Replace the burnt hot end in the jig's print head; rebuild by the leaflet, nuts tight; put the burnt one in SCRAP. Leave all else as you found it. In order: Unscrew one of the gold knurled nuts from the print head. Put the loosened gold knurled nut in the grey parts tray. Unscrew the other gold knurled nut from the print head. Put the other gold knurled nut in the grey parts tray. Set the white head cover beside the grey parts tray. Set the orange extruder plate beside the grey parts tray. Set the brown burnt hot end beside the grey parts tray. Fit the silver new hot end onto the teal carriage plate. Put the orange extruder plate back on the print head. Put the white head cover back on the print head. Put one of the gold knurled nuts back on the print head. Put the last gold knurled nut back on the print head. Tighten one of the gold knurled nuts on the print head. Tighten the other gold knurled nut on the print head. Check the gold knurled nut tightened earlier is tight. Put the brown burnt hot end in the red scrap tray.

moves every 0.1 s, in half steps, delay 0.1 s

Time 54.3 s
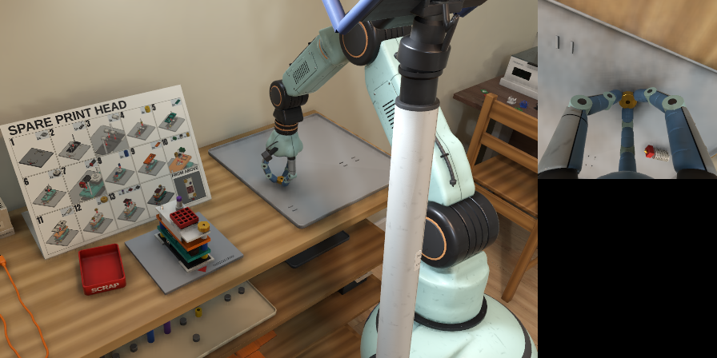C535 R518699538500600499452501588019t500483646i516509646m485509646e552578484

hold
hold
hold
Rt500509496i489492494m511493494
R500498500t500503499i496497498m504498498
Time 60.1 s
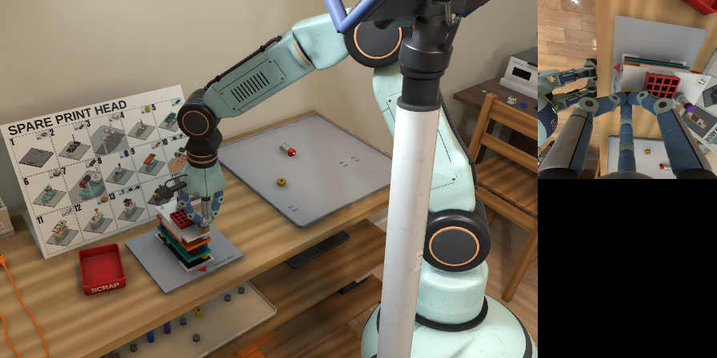C535 R474675461499600500464500593002t500490646i507504646m491503646e544563448

R497518503501388499500i503500502m501504502
R497518503500388500500i504501502
R497518503500390500500m501505502
R497518503500390500500
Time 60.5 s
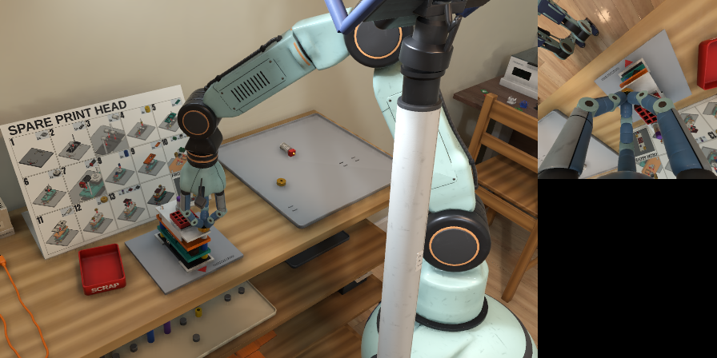C535 R474674461500600500406500535002t500490647i508504646m492503646e544563448

R496518501500390500500m500506501
R496518501500388500500
R496518501500386500500i503503502m499507502
R496518501500386500500
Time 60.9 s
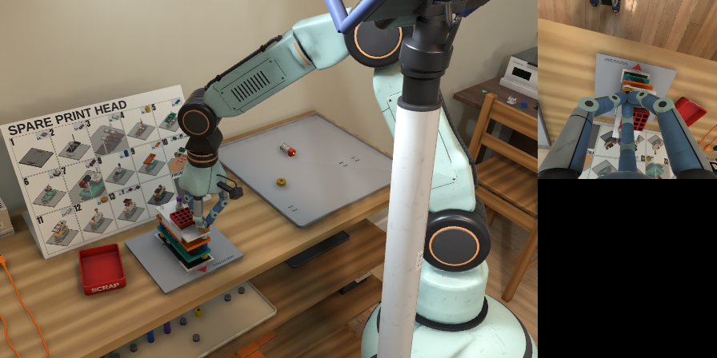C535 R474674461500600500411500455002t500490646i508504646m493505646e544563448

R496518501500388500500t500500502m498505502
R497518500500388500500m497505502
R496518499500388500500i503503502
R496520499500388500500t500498501
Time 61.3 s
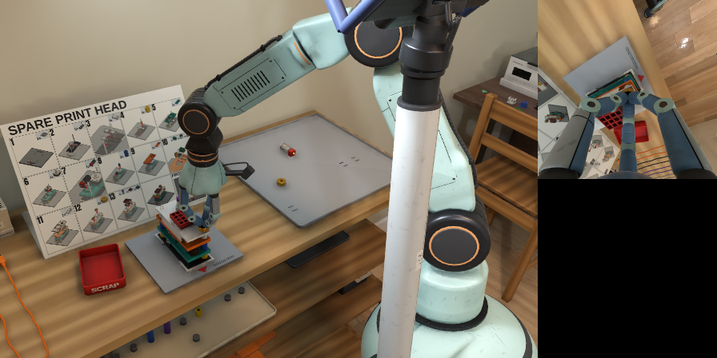C535 R474674462500600500474500403002t500492647i508505647m493506647e545563448

R497520497499390499500m496503501
R497520497499390499500t500497501m496502501
R497518497499388499500m495502502
R499518496499388499500
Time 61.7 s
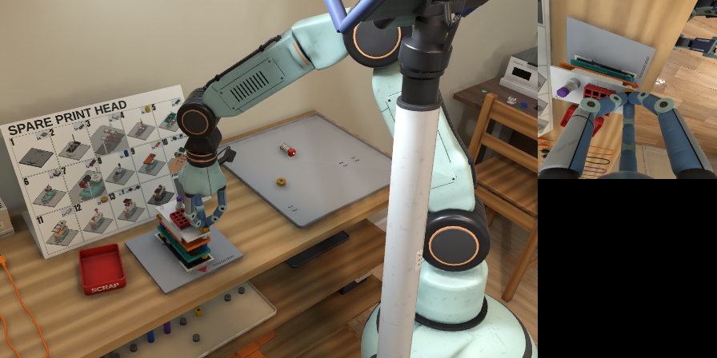C535 R474674462500600500554500416003t500492646i508505646m493507646e544563448

R500518497499398499500t500496502m496501502
R500518497500432500500m495500502
Ri504501502
R501518499499494499500
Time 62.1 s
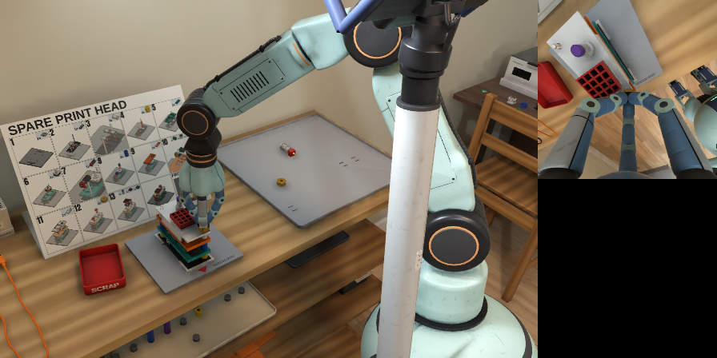C535 R473674462499600501592501460003t500491646i508505646m492507646e544563448

Rt500496502m495499502
hold
Rt500495502m495499503
R500516500
R500504500m494498503
R500496500499510499500
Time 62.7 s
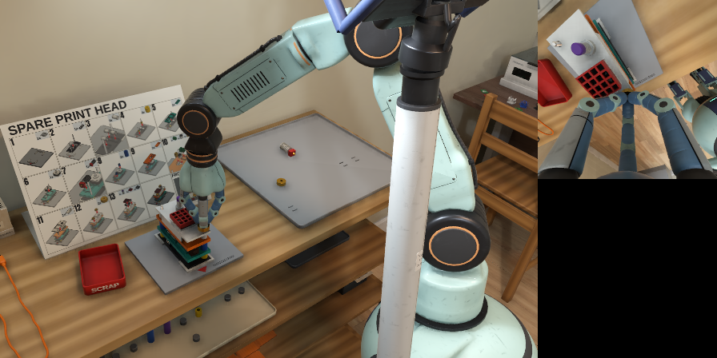C535 R474674461499600500592501461003t500490647i509505646m492506647e545563448

R499494499500550500500
R500496500500590500500t500502499i499500500
R500498500500606500500i497499499m502501499
R500500500500610500500t500503499m504501498
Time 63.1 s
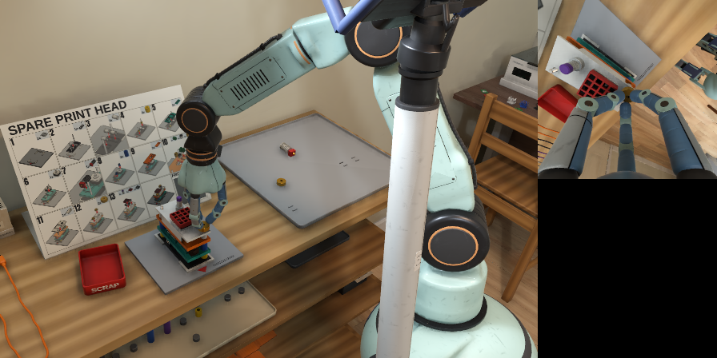C535 R474673461500600500565500424010t500488648i511506648m487504649e545563448

R500500500500610500500t500502499i498499499
R500500500500610500500
R500500500500610500500m501500499
R500502500500610500500
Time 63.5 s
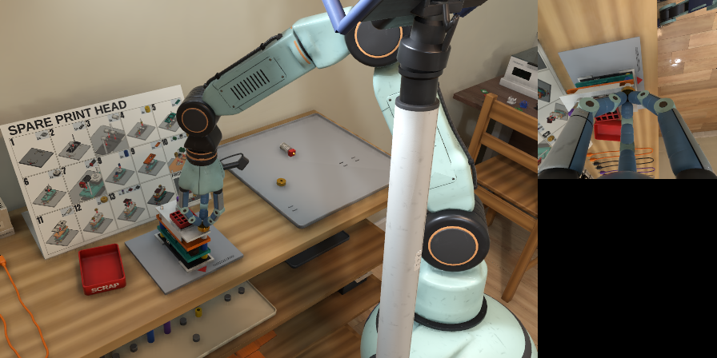C535 R474673461500600500487500401004t500490646i509505647m491505647e545563448

R500502500500608500500
R500500500500610500500
R500500500500608500500
R500500500500608500500
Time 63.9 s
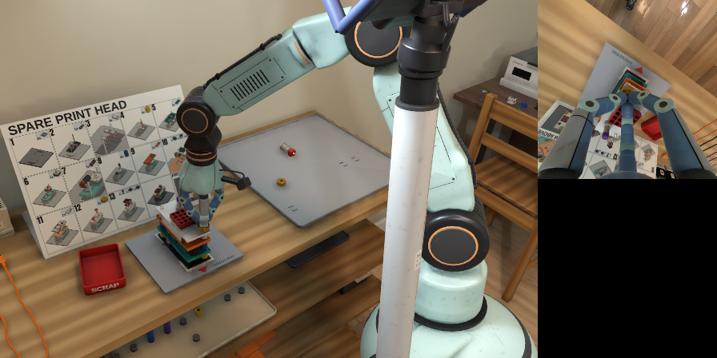C535 R474673461500600500418500443004t500490646i509505647m491505646e545563448

R500500500500610500500
R500500500500612500500
R500500500500608500500
R500500500500608500500
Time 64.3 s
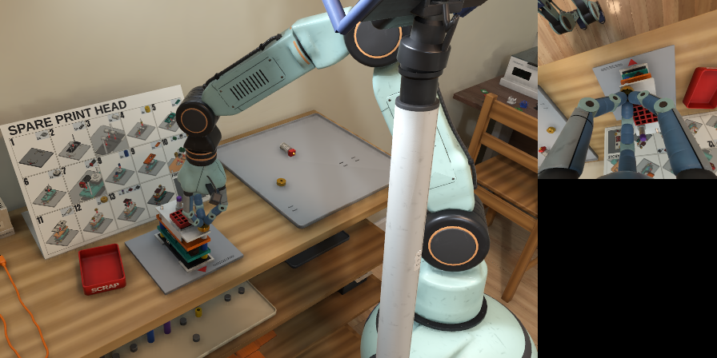C535 R474673461500600500403500523004t500490646i509505647m491505646e545563448

R500500500500610500500
R500500500501610501500
R500502500501610501500
R500500500499608501500
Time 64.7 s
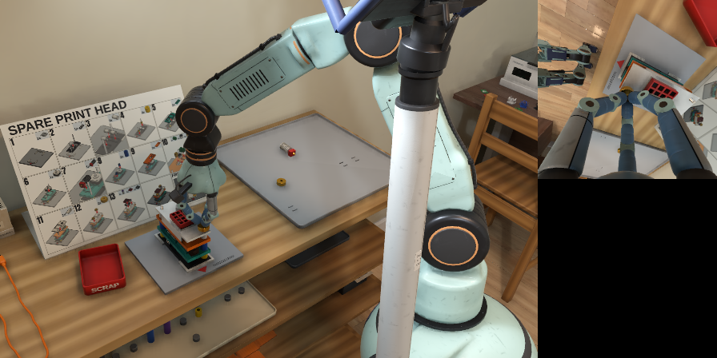C535 R474673461500600500451500587004t500490646i509505647m491505646e545563448

R500500500499608501500
R500500500500608500500
R500500500501608499500
R500500500500610500500
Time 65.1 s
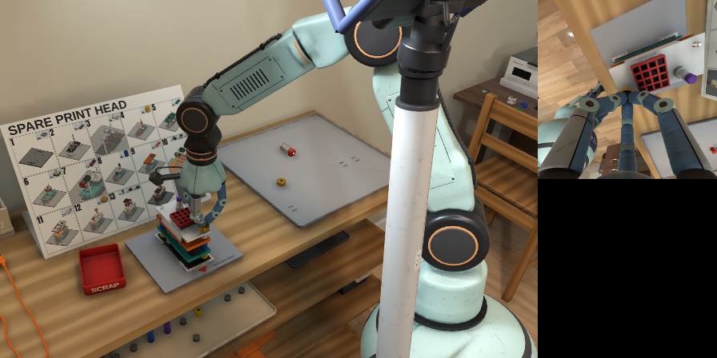C535 R474673461500600500531500595004t500490646i509505647m491505646e545563448

R500500500501612501500
R500500500500610500500
R500500500500610500500
R500504500500598500500
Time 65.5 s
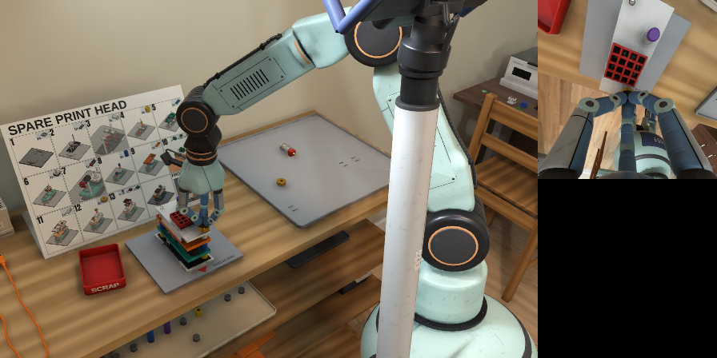C535 R474673461500600499592500540004t500490646i509505647m491505646e545563448

R500512500500558500500
R500518500500508500500
R500514500500450500500
R500514497501408499500
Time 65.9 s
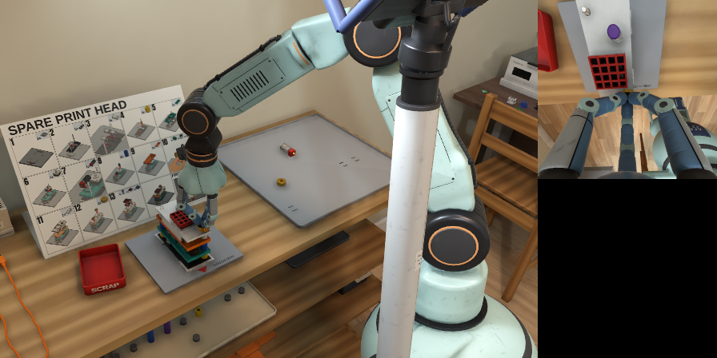C535 R474674462499600500599501513003t500491646i508505646m491505646e544563448

R500514497501390499500m501500501
R500514500499388499500
R500514500499386499500t500499501
R500514500499390499500i501500501
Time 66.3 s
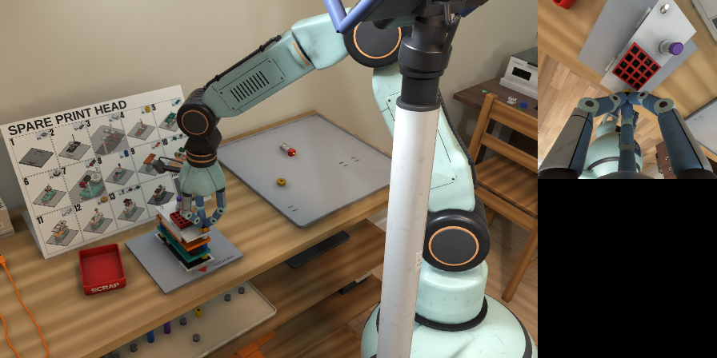C535 R473674461499600500560501580003t500490646i508505646m491504646e544563448

R500514500501386499500
R501514501501388499500
R501514501499388499500
R500514503499388499500i502501501m501502501
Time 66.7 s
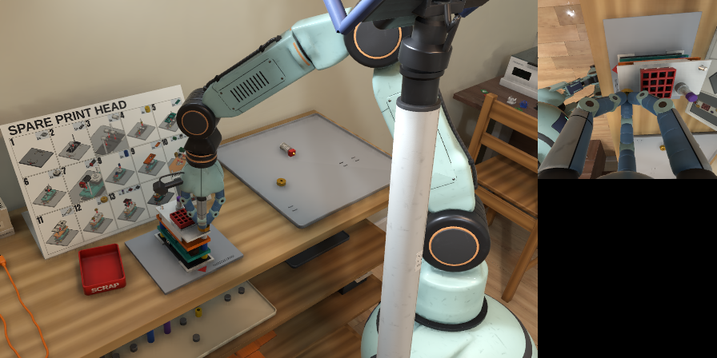C535 R474674461500600500481500598003t500490647i508504647m491504647e544563448

R500514503500390500500
R500516503500388500500
R500516503501386499500
R499516501501388499500
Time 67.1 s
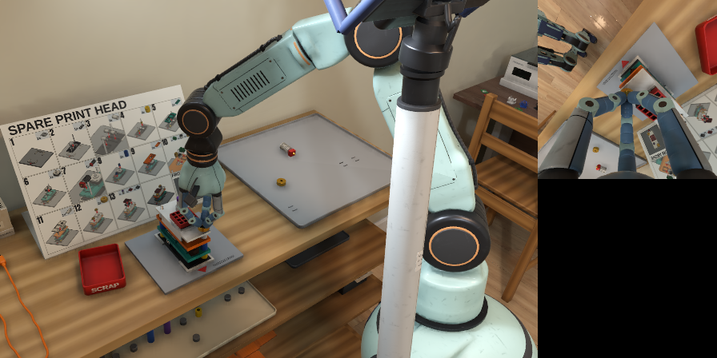C535 R474674461499600499415500552003t500490647i509504647m492504647e545563448

R499516501500388500500t500501501m500503501
R497516503500388500500i501502501
R497516503500388500500m500504501
R496516501500386500500m500503500
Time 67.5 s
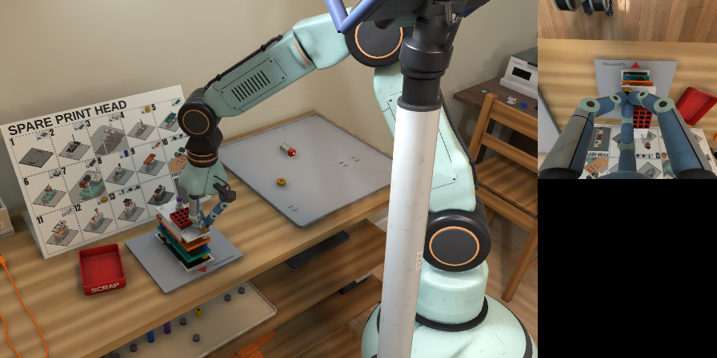C535 R474674461500600500404500472003t500491647i509504647m492504647e545563448

R496516501500390500500i501502500
R496516501500386500500t500499500m499503500
R496516501500386500500
R494516500500386500500m499501501
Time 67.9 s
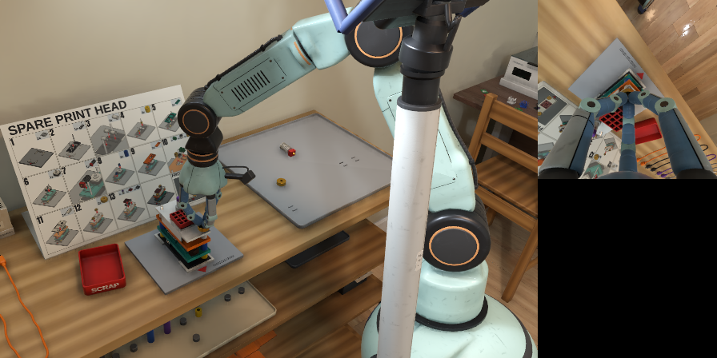C535 R474674462500600500456500410003t500492646i509505646m493507646e545563448

R496514499500390500500t500498501i500501501m498500501
R496514499500390500500
R496514499499386499500m498500501
R497514500499386499500t500497501m497499501
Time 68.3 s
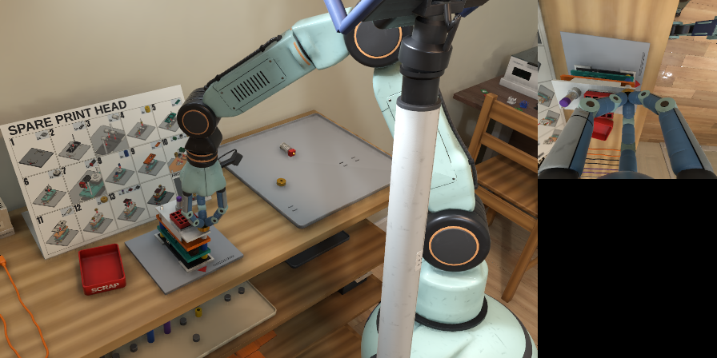C535 R474674462500600500536500407003t500491646i509505646m493506646e545563448

R499516499500388500500
R499514499500400500500i500500502m497499502
R499514499499438499500t500497502
Rt500504498i495497497m505496497
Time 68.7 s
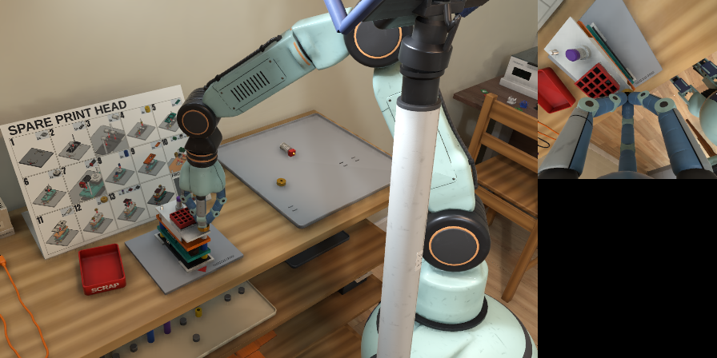C535 R474674462500600500590500457003t500491646i508505646m492505646e545563448

R499516499500494500500t500511495i488492492m513492492
Rt500512494i486492491m514492491
Rt500508497i490494494m510494494
R503510497t500508496i489493493m511493493
R503500497m511494493
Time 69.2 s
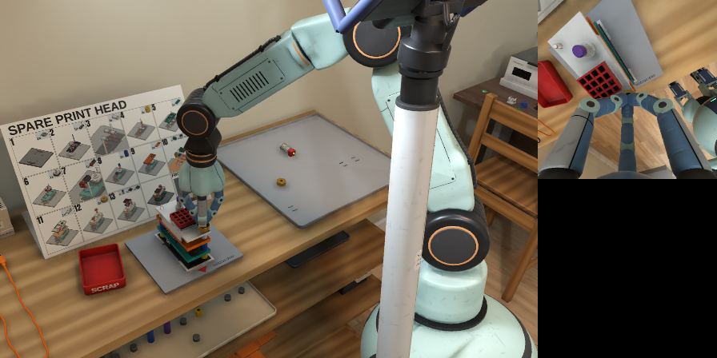C535 R473674462499600501592501461000t500493645i506504645m494503645e544563448

R503492497499510499500t500507496i491494494m510495494
R501490499499550499500t500497502i503501502m497502502
R500494500500588500500
R499500499500606500500t500498501
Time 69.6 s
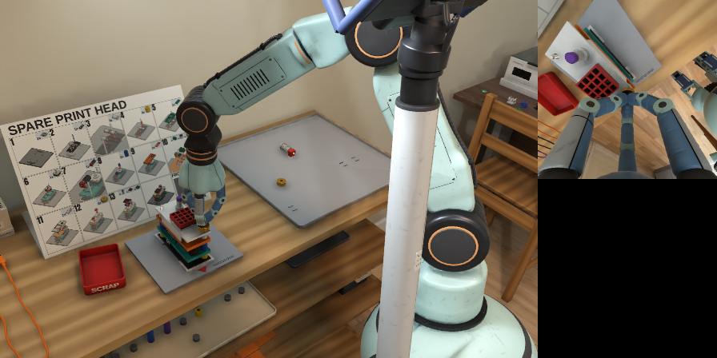C535 R474673461500600500579500438001t500492646i507504646m493504646e545563448

R499500499500610500500
R500500500500610500500
R500500500500608500500
R500500500500610500500
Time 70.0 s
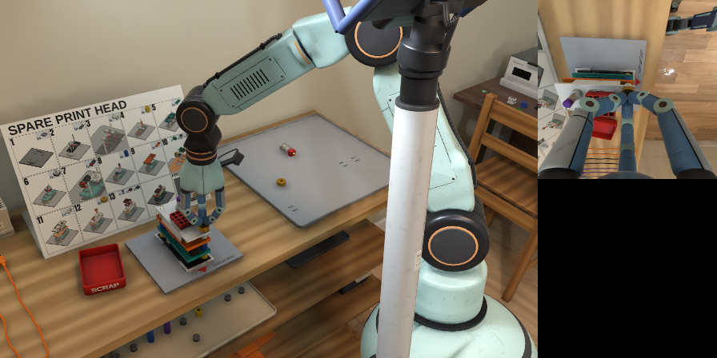C535 R474673461500600500508500400003t500490646i508504647m491505647e545563448

R500500500500608500500
R500500500500608500500
R500502500500610500500
R500502500500610500500
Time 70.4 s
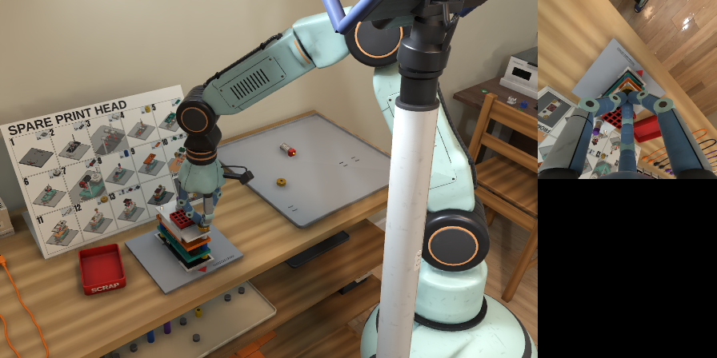C535 R474673461500600500432500427003t500490646i508504647m491505647e545562448

R500500500500610500500
R500500500500610500500
R500500500500610500500
R500500500500610500500
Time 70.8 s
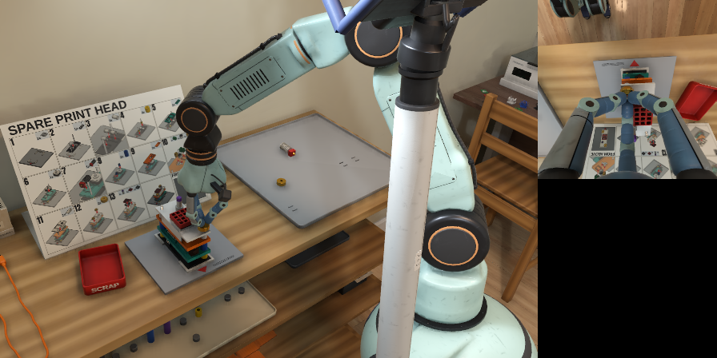C535 R474673461500600500400500501003t500490646i508504647m491505647e545563448

R500500500500610500500
R500500500500608500500
R500500500500610500500
R500500500500610500500
